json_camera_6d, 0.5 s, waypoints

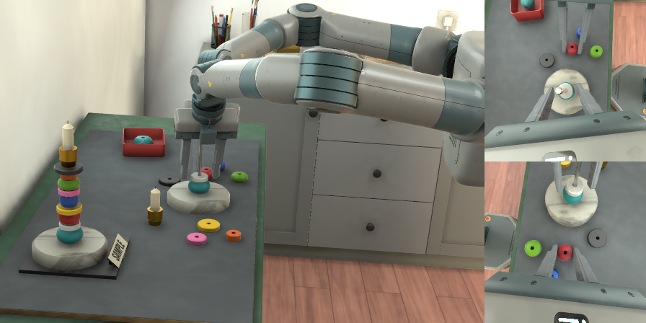R -85 24 1929, -9 100 -4, -99 -9 7, 39. L -94 23 1778, -13 72 68, 98 -1 20, 57. Camera 743, 6 -93 -36
{"right": {"position": [-0.085, 0.024, 1.929], "rotation": [-0.063, -0.044, -0.997, -0.994, -0.086, 0.066], "gripper": 0.039}, "left": {"position": [-0.094, 0.023, 1.778], "rotation": [-0.154, -0.697, 0.701, 0.979, -0.013, 0.201], "gripper": 0.057}}

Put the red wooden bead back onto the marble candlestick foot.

{"right": {"position": [-0.083, -0.020, 1.907], "rotation": [-0.063, -0.044, -0.997, -0.994, -0.086, 0.066], "gripper": 0.033}, "left": {"position": [-0.085, 0.038, 1.736], "rotation": [-0.153, -0.695, 0.703, 0.979, -0.012, 0.202], "gripper": 0.057}}
